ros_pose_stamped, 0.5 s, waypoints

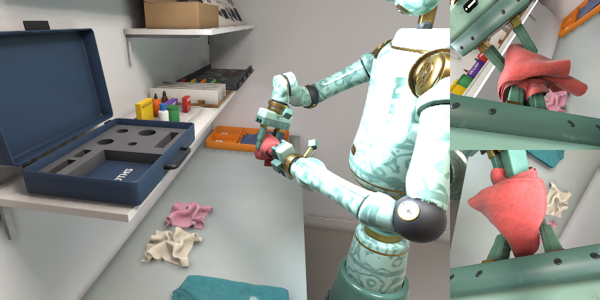R 429 32 1216, 25 20 -95, 75 58 32, 41. L 411 58 1215, 61 -80 -2, -35 -24 -91, 6. Base. Camera 348 1017 1606, 20 -90 -38, -98 -22 0
right_pose: {position: {x: 0.4291, y: 0.0318, z: 1.2158}, orientation: {x: 0.436, y: 0.886, z: 0.145, w: 0.067}}
right_gripper: {position: 0.0411}
left_pose: {position: {x: 0.4113, y: 0.0575, z: 1.2154}, orientation: {x: -0.368, y: 0.613, z: -0.695, w: 0.076}}
left_gripper: {position: 0.0064}
base: {forward: 0.0000, left: 0.0000, turn_left: 0.000}

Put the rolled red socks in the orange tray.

right_pose: {position: {x: 0.4285, y: 0.0320, z: 1.2160}, orientation: {x: 0.434, y: 0.887, z: 0.142, w: 0.068}}
right_gripper: {position: 0.0349}
left_pose: {position: {x: 0.4100, y: 0.0593, z: 1.2154}, orientation: {x: -0.370, y: 0.612, z: -0.695, w: 0.076}}
left_gripper: {position: 0.0082}
base: {forward: -0.0001, left: 0.0003, turn_left: 0.000}
